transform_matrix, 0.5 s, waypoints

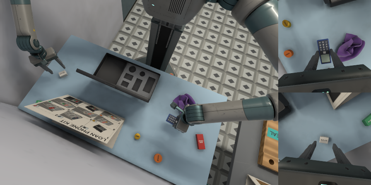R 521 -543 75, 0 1 -100, 79 -61 0, 72. L 537 282 98, 0 0 -100, -99 11 0, 47. Base. Camera 715 96 903, -30 -10 -95, -39 92 3
right matrix: 0.612 0.791 0.001 0.521 0.791 -0.612 0.005 -0.543 0.005 -0.002 -1.000 0.075; gripper: 0.072
left matrix: -0.106 -0.994 0.001 0.537 -0.994 0.106 0.005 0.282 -0.005 -0.001 -1.000 0.098; gripper: 0.047
base: 0.000 0.000 0.000

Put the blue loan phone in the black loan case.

right matrix: 0.612 0.791 0.000 0.521 0.790 -0.612 0.005 -0.543 0.004 -0.003 -1.000 0.075
left matrix: -0.692 -0.722 -0.002 0.449 -0.722 0.692 0.003 0.175 0.000 0.004 -1.000 0.102; gripper: 0.037
